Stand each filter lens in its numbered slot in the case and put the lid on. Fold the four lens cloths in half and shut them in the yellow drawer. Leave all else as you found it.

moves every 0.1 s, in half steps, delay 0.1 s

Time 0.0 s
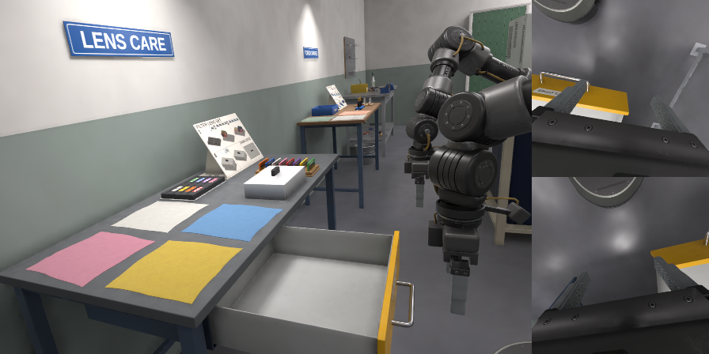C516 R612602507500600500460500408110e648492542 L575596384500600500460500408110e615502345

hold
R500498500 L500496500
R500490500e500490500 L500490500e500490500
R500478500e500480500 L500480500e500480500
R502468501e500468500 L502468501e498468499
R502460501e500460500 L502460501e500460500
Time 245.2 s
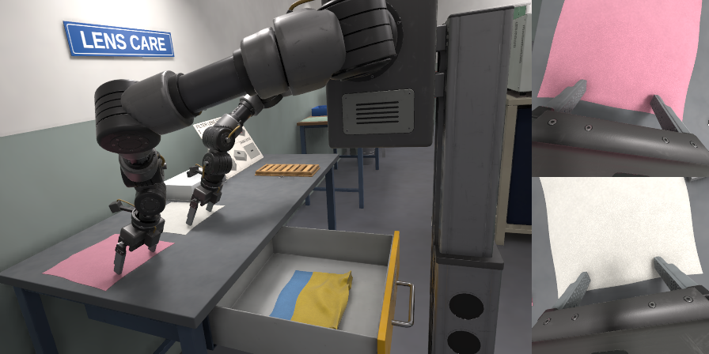C516 R433609531456588519540500592110e501508549 L402609463457587521544500590110e443509399

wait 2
R507504499 L508504497
R510504496 L510504496
R516504493 L516506493499498497500
R521504491 L521506491
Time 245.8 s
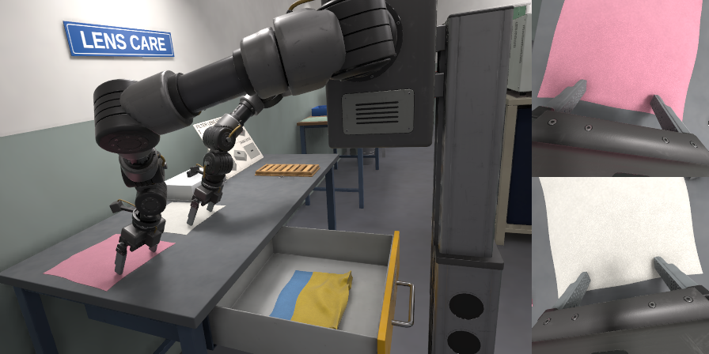C516 R434609531456588519540500592110e501508550 L403609463457588521544500590110e442509399

R526504489 L529504488
R533504487 L536504486
R540504482 L541506484
R545504479 L546504482499498497500
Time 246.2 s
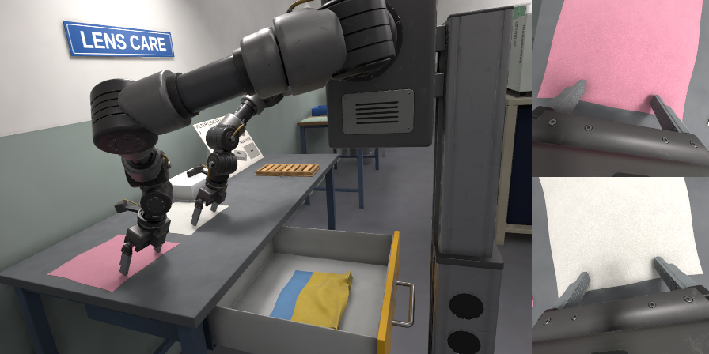C516 R438609529456588519540500592110e502508552 L407609461457588521544500590110e442509397

R550504477 L551504480
R552504478 L554506479
R555504477 L555506477
R555504477 L557506477498498499500
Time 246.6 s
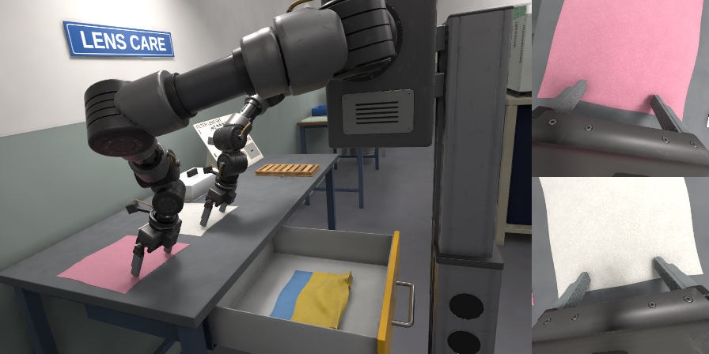C516 R447609526456588519540500592110e503508554 L416609458457588520543500590110e442509393

R555504475 L557506476
R555504477 L557506476499498497500
R555504477 L557506476
R557504477 L557506477
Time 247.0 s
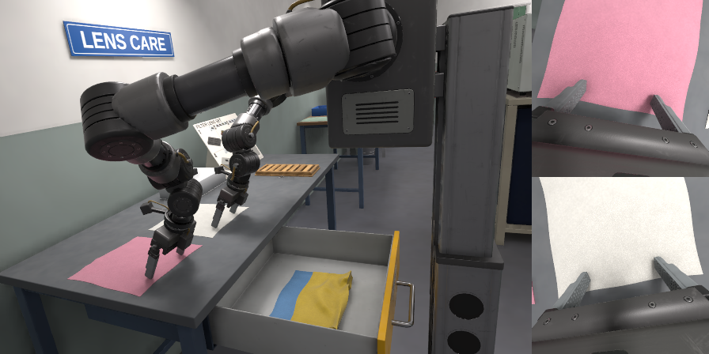C516 R456609521456588519540500592110e505509555 L426609454456588520542500591110e442510390

R557504476 L558506478499498497500
R557504476 L559506476
R555504475 L559506476
R553504476 L555506477499498497500
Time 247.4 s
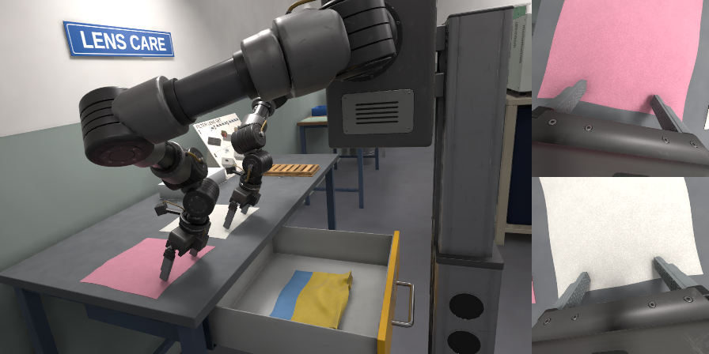C516 R467609517456588519540500592110e505511555 L436609450456588520541500591110e442512388

R550504477 L552506478
R547504480 L549504479
R542504482 L544504481499498497500
R536504484 L536504484
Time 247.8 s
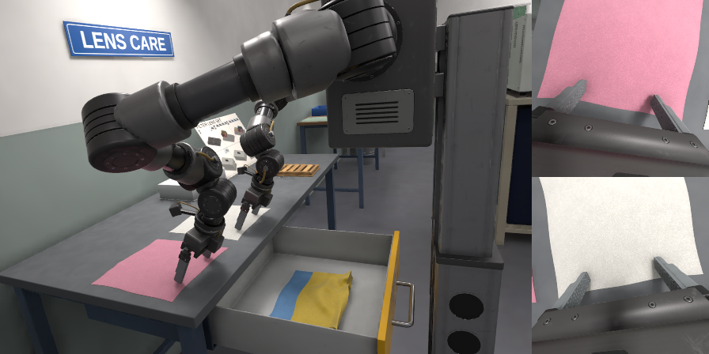C516 R476609513456588519540500592110e504514553 L446609446456588519540500591110e443515388

R531504487 L530504489
R526504489 L523504490
R518504492 L518504492
R513504494 L513504494
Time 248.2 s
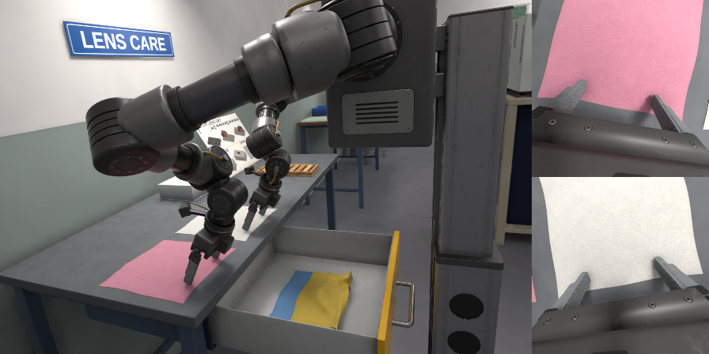C516 R481609511456588519540500592110e504516550 L451609444456588519540500592110e443516389

L510504496
hold
R505504498
hold
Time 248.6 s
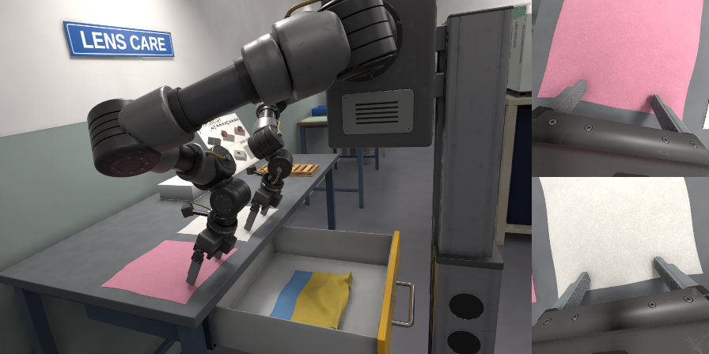C516 R482609510456588519540500592110e503516550 L452609443456588519540500592110e444517390

hold
R505482498e488474493 L503482497
R503460499497502497500e477444488 L504460501499498497500
R496446511494512498500e481434503 L500448517500488494500
R494454521490522494500e499448523 L496456531502478490500e493450555
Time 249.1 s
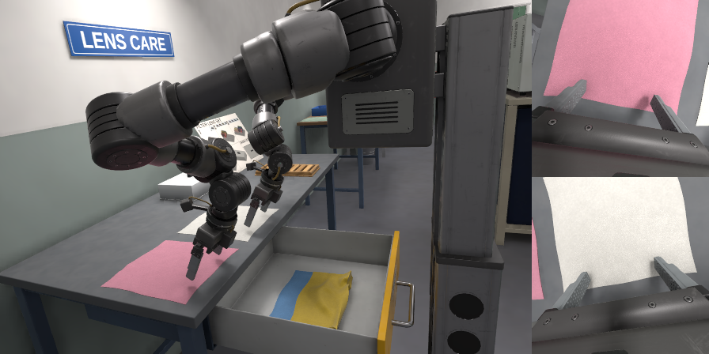C516 R483604510457588519541501591110e501512548 L453604444457588518539500592110e443514391

R490468530486530492500e512462539 L495468543503470486500e495448561
R489480532485532494500 L495478545504468484500e502460555
R488486534485532494500 L497484544506466485500e503476542
R490486530485532494500 L496486542506466485500e503480536
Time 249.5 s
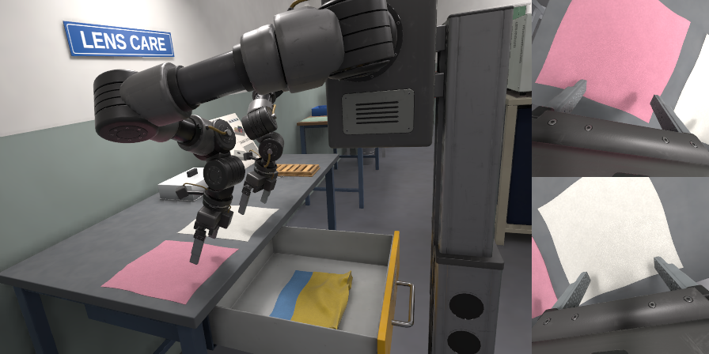C516 R481598516464592518558507581110e502503554 L452598452462592513519494598110e442505401

R488486530485534494500 L498488542506468485500e504476538
R490486530487534495500 L497486546506468485500e505470541
R489486532485532494500 L497486546505468487500e505476536
R490486530485532494500 L496484548506466485500e507484531
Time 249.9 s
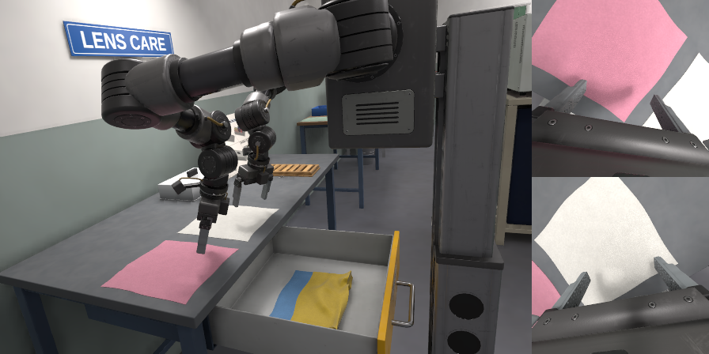C516 R479595522472595517575511565110e507500562 L451595460469595509496489599110e443501409

R490486530485532494500 L498486547506468485500
R489486528485532494500 L497486544506468485500
R488486530485534494500 L498488542506468485500
R488486530487534495500 L497486544506468485500
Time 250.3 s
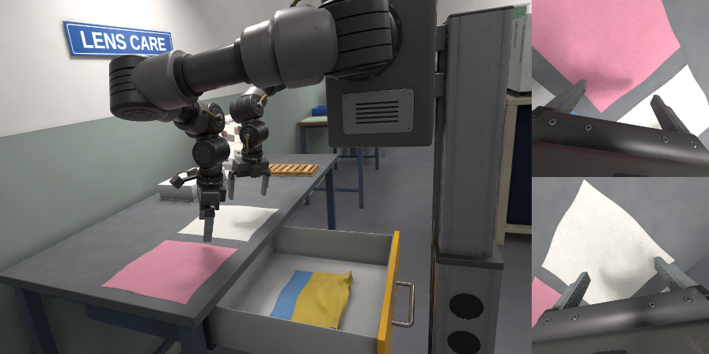C516 R477593528479597512588513545110e512498568 L451593469477597507473487595110e444498415

R488486530487534495500 L497486546506466485500
R491488529487532495500 L497488546505466487500
R490492524487534495500 L499492545503466488500e514494536
R492498520490534494500 L501498541502466490500e516484545
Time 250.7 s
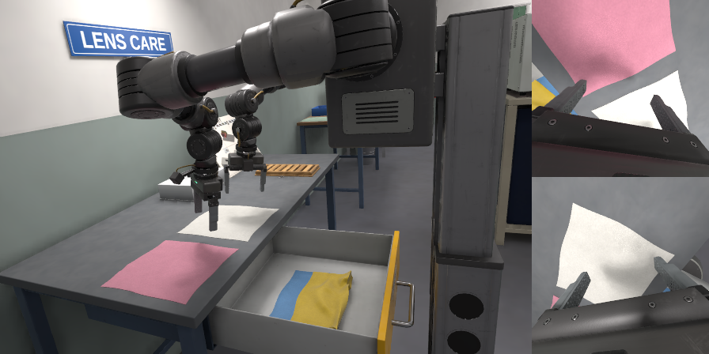C516 R474590533485599507597513522110e516496573 L450590478485599506450488586110e446499419

R491502516492534493500 L501502541501466492500
R491504516494534493500 L501504539499466491500
R490504515494536493500 L501504539499466491500
R490506515494536493500 L502504538499464491500
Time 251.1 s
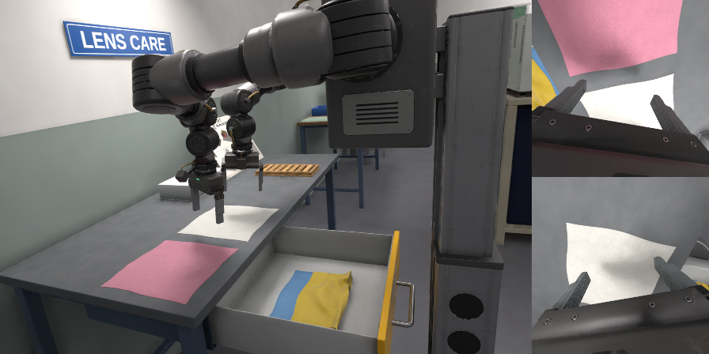C516 R473590537491599504600509498110e517497574 L450591486491600503431492572110e449498428

R490504515494536493500 L502506538499464491500
R492504514494534493500 L503506540499466491500
R493506512496530494500 L503504536499468491500e526502543
R494506510496528494500 L502502533500472494500e524494538
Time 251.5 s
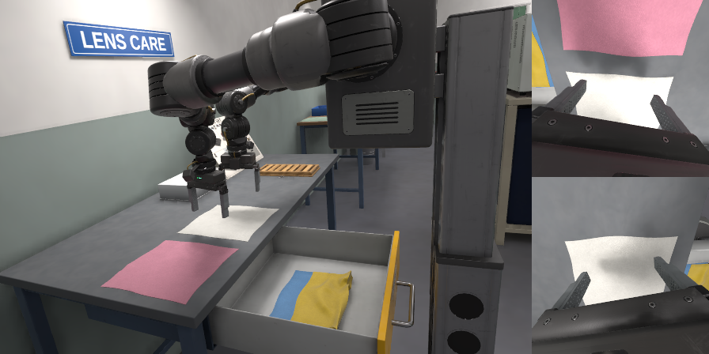C516 R471591540497600502597504474110e516498573 L451592494497600501415497553110e454501436

R494502509495522496500 L498502525500478496500e521494532
R495500507497516497500 L499502519500484496500
R497500503499510497500 L501500509501490498500
L501500503
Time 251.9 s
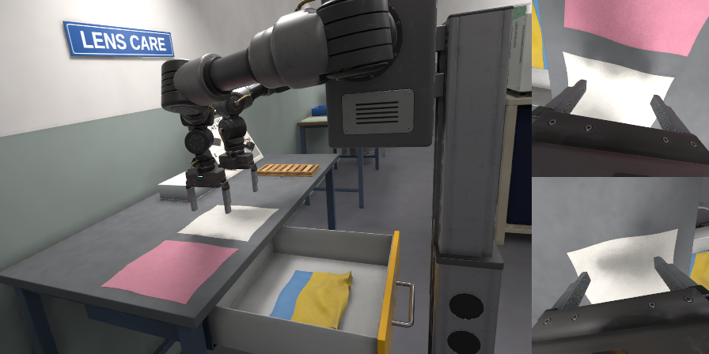C516 R470592542500600499592500461110e516499573 L451592499501600500409501541110e459500443

hold
hold
hold
R503518503500500500460 L502518501500502500460
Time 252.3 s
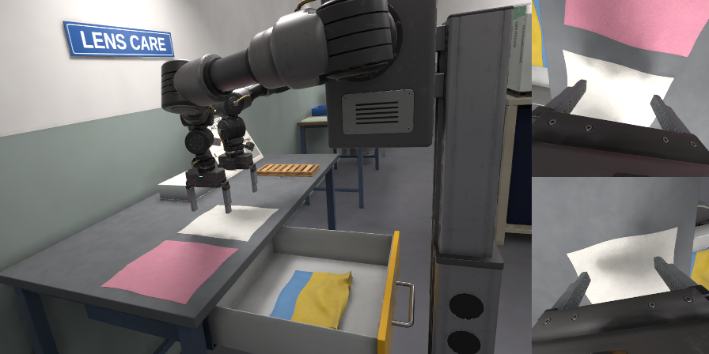C516 R469592541500600499591500460110e516500572 L451592499500600501408500540110e459500443

R505536504500500500460 L502536501500502500460
R506548502502500501460e503524497 L502548501500502500460
R503546503502500501460e499520493 L500546500500500500460
R503544503500500500460 L502546501500500500460
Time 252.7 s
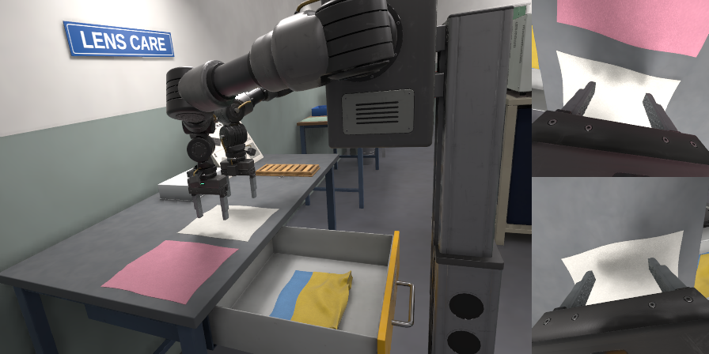C516 R470599542500600500591500460084e516503572 L451599499500600500409500541075e460504444

R506544502500500500460 L503544499500500500465
R506536502499500502473 L502538501
R504530501 L502530501499502502500
R501518503502500501500
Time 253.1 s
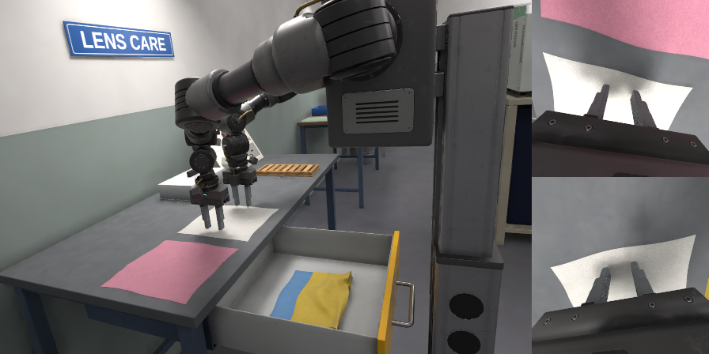C516 R471607543500600500591500460036e516508571 L451607499501600500409501541035e464510446

L500506500
R501500498
L501500498
hold
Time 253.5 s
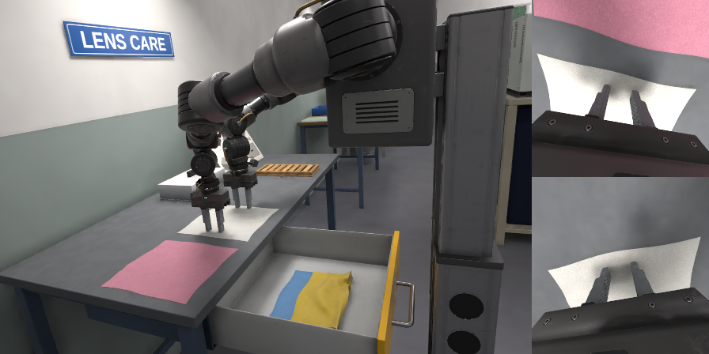C516 R471609543500600501592501460036e516509570 L451609499500600500409500541035e465511447

hold
hold
R500502500 L500502500
R500506500 L500504500
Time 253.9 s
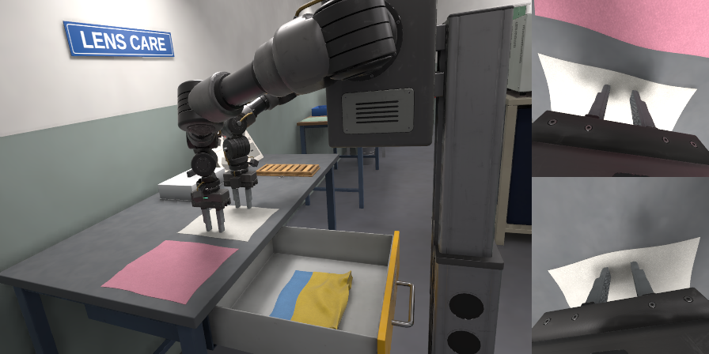C516 R471609543500600501592501460036e516509570 L452609499500600500409500541035e465511446

L500506500
R500506500 L500506500
R500506500 L501506498
R501506498 L501506498
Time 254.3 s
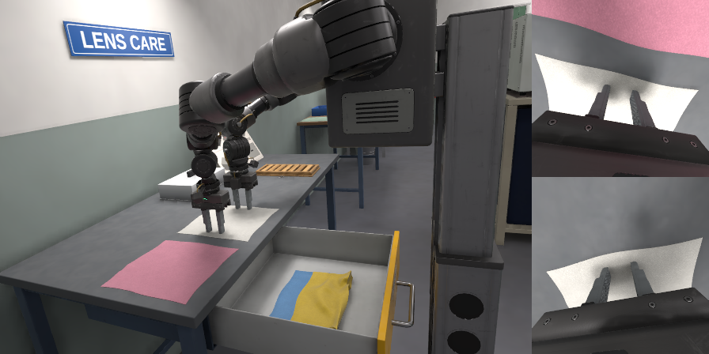C516 R471610543500600501592501460036e516510570 L452610499500600500409500541035e465512447

R501506498 L501506498
R500506500 L501508498
hold
hold
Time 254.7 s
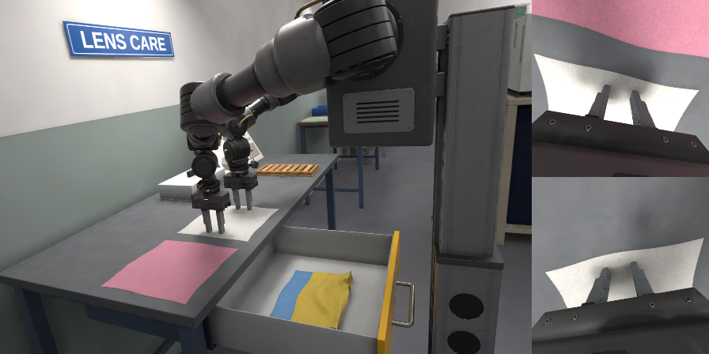C516 R471610543500600501592501460036e516510570 L452610499500600500409500542035e465512447

R500506500498500499490 L501508498501500498490
R500506500498500499490 L501506498501500498490
R500506500500500500490 L501506498498500499490
R500506500500500500490 L500506500498500499490
R500506500500500500490 L500506500500498500490
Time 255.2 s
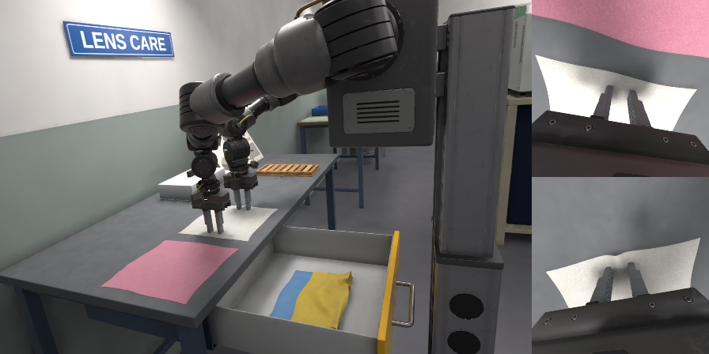C516 R471610543500600500592500460027e516510570 L452610499500600500409500542026e465512447

R498504499499500502490 L500508500501500498490
L500506500501500498490
R497506501500500500491 L500506500500500500491
R497506501500500500491 L501506498500500500492
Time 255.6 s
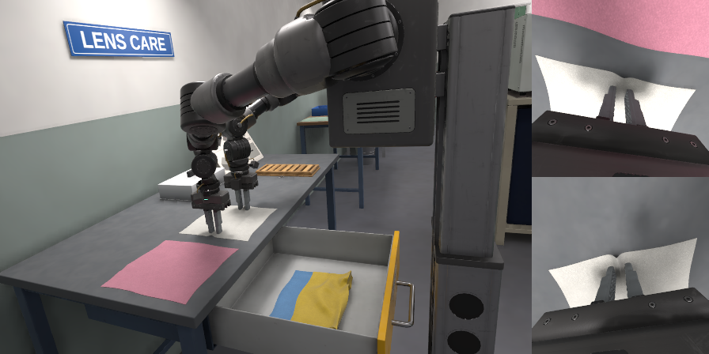C516 R471610543499600500592501460017e516510570 L452610499500600500409500541016e466512447

R499506502500502500495
L500508500498500499495
hold
R499504502500500500500 L500506500
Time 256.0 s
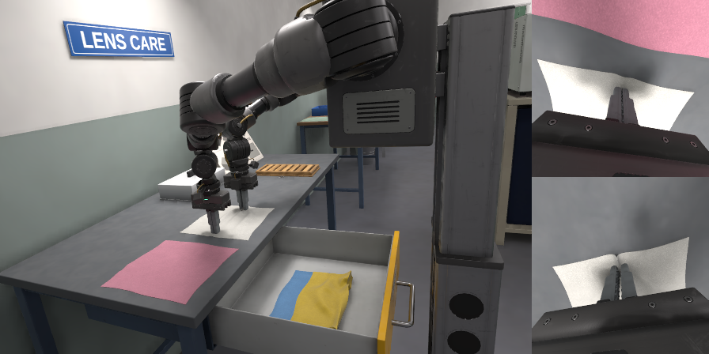C516 R471610542500600500591501460006e516510570 L452610499500600500409500541000e466512447

R499506502 L500506500501500498500
hold
hold
hold
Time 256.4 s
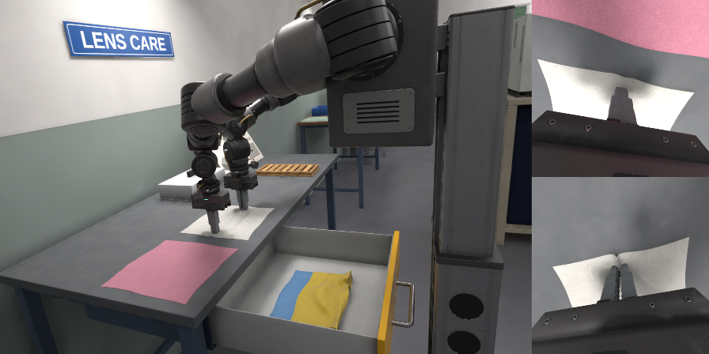C516 R471610542500600500592501460006e516510570 L452610499500600500409500541000e466513447

L500508500
hold
L500506500
hold
hold
hold
L500508500
hold
L500506500
hold
hold
hold
L500508500
hold
L500506500
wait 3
L500508500
hold
L500506500
hold
